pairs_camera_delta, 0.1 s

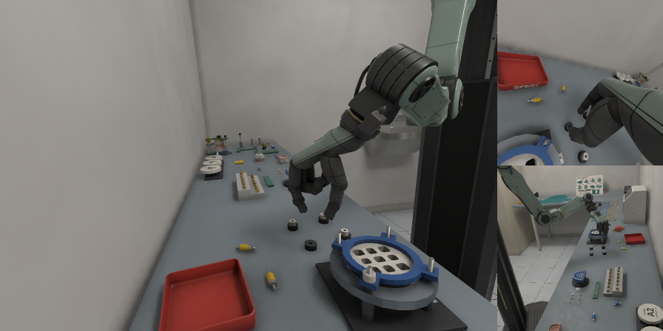R 132 83 463, 8 97 25, -77 -10 63, 20, tips 20 29 149, 20 83 150, 8 52 89, -13 48 80. Camera 317, -8 -96 -25

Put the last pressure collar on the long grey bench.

position x=+7 y=-3 z=-48 rotation rx=+0.2 ry=+0.0 rz=-0.3 grip=-7 thumb thumb_x=+0 thumb_y=+4 thumb_z=+0 index index_x=+1 index_y=-5 index_z=+0 middle middle_x=+0 middle_y=+0 middle_z=-1 ring ring_x=+0 ring_y=+0 ring_z=+0
